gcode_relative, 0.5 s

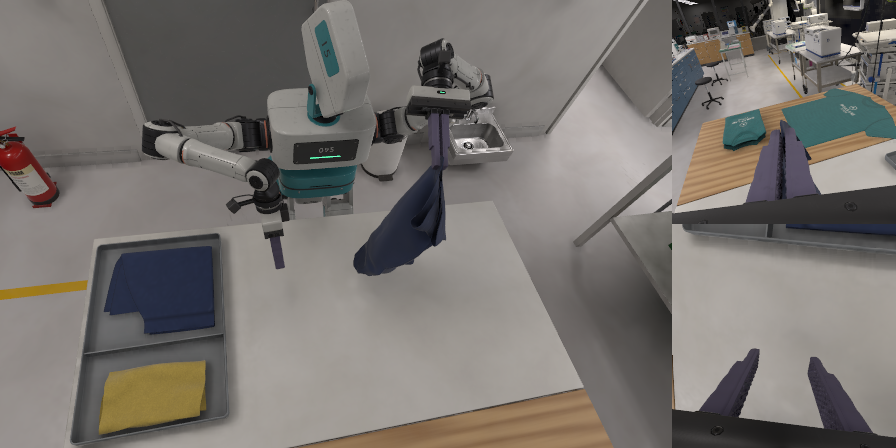R 470 -188 211, 31 9 -95, -95 -1 -31, 61. L 500 150 580, 93 -18 -33, -20 -98 -1, 5. Base. Camera 1019 -243 1194, -53 20 -83, 19 98 11

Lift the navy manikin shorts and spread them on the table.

T2 G91 G1 X-2.8 Y-18.5 Z72.0 A-2.6 B-9.3 C6.1 S4.5
